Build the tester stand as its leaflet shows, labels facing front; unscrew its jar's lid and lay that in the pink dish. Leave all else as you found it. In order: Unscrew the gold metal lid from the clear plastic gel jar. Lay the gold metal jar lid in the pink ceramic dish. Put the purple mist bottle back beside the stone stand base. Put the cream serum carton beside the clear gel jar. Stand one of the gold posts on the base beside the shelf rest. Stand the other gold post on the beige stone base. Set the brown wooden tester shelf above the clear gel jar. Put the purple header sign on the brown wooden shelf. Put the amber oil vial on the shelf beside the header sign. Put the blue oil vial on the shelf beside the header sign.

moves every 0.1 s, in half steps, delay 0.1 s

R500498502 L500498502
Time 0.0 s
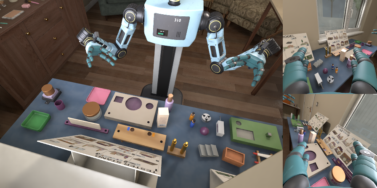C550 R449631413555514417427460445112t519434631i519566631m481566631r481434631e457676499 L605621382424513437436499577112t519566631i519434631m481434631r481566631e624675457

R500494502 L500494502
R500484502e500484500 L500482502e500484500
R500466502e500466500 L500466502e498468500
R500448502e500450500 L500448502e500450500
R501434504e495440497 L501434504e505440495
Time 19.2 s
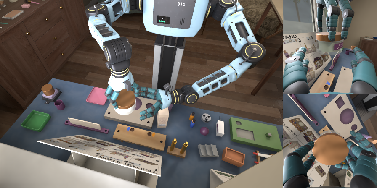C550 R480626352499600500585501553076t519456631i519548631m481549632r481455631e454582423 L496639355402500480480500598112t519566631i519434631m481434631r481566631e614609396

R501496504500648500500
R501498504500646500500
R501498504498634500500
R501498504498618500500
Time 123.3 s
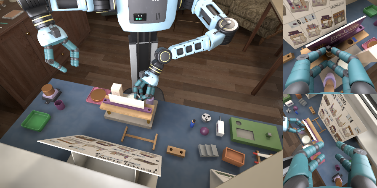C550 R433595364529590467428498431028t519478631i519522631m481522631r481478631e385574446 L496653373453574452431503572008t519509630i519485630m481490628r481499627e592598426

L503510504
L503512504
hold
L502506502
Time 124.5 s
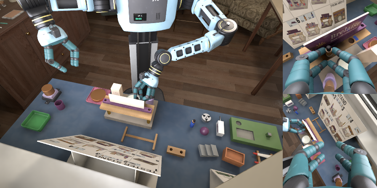C550 R433595364529590467428498431028t519478631i519522631m481522631r481478631e385574446 L496655373453574451431503572013t519512631i519483630m481487629r481502628e592600426

L518446519t500509500r500516503e523468504
R503498504 L523430522t500505500i500498501m500496502r500514503e527458505
L524430522i500502500m500497501
L520438521m500498501r500505501
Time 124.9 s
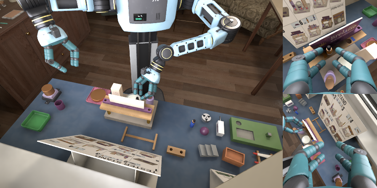C550 R433595364529590467428498431028t519478631i519522631m481522631r481478631e385574446 L498648375453574451430503572029t519521631i519476631m481481630r481516630e595596427

L515458513i500502500
hold
hold
hold
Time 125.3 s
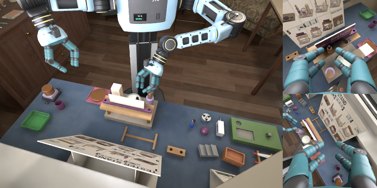C550 R433595364529590467428498431028t519478631i519522631m481522631r481478631e385574446 L500641377453574451430503572026t519521631i519479631m481479631r481520631e598592428

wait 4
L503498504
hold
hold
hold
L518500501t500511500i500489500m500489500r500512500
L540502498
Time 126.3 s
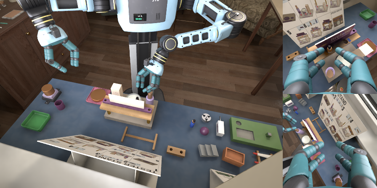C550 R433595364529590467428498431028t519478631i519522631m481522631r481478631e385574446 L500640378453574452431503572026t519521631i519479631m481479631r481521631e599591429

L573514496500498502500m500490500r500510500
L601528495
L619544494502496502500
L627554492502496500500
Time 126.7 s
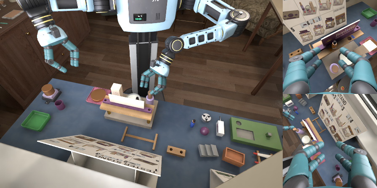C550 R433595364529590467428498431028t519478631i519522631m481522631r481478631e385574446 L511643377453574451430502571047t519532631i519468631m481469631r481532631e609592436

L629560492502494500500e568504567
L627562492
L627562492500496500500
L627562492500496500500
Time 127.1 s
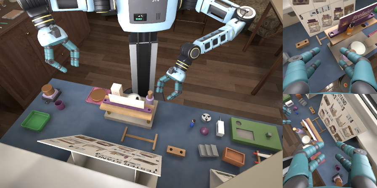C550 R433595364529590467428498431028t519478631i519522631m481522631r481478631e385575446 L528651376454574451428502570048t519532631i519468631m481468631r481532631e616593444

L629564492502496500500
L629564492502494502500
L629564492
L627564492500494500500
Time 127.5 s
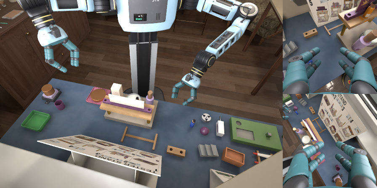C550 R433595364529590467428498431028t519478631i519522631m481522631r481478631e385575446 L548661375454574451427501569048t519532631i519468631m481468631r481532631e623594454

L627562492500496500500
L621560491500496500500
L602550493500496500500
L579538495
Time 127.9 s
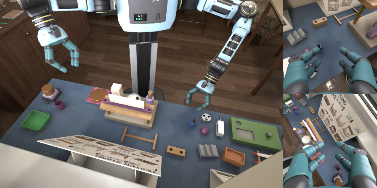C550 R433595364529590467428498431028t519478631i519522631m481522631r481478631e385575446 L568671374455574450426500567048t519532631i519468631m481468631r481532631e626595461

L549522499
hold
L510504500
hold
